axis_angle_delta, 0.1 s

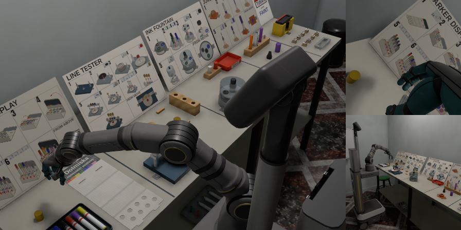R 586 255 972, 0 -1 -100, 99 11 0, 38, tips 13 14 105, 20 64 106, 6 64 106. Base. Camera -263 685 1920, 51 -60 -62, -77 -64 -1

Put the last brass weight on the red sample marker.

position: 1.4 5.8 -3.0; rotation: 0.25 -0.36 0.90 1.0; gripper: 3.8; thumb: 0.0 0.0 0.0; index: 0.0 0.0 0.0; middle: 0.0 0.0 0.0
base: 0.0 0.0 0.0
